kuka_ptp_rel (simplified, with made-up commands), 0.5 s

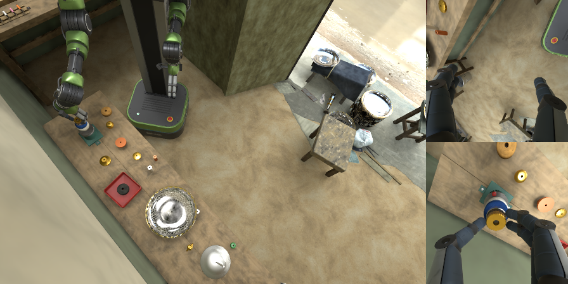R joints -15 27 63 -39 -98 -81, 615 -152 178, 0 1 -100, -5 100 1, 33, tips 0 -27 144, 12 23 146, -12 23 146. L joints 6 -26 120 0 -109 0, 329 246 157, 43 4 -90, -90 -9 -43, 126, tips 0 75 145, 12 -74 147, -12 -74 147. Torso joints 813. Base. Camera 1081 471 1226, -41 2 -91, -14 99 9

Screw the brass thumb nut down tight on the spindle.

R: PTP_REL {A1 4.02, A2 -9.74, A3 14.26, A4 19.86, A5 29.30, A6 -56.34}
R: GRIP(29.9)
R: SET_thumb({thumb_x 0.0, thumb_y 2.3, thumb_z 1.1})
R: SET_index({index_x 0.0, index_y -1.6, index_z 0.1})
R: SET_middle({middle_x 0.0, middle_y -1.8, middle_z 0.1})
L: PTP_REL {A1 0.01, A2 0.10, A3 -0.09, A4 0.00, A5 -0.04, A6 -0.01}
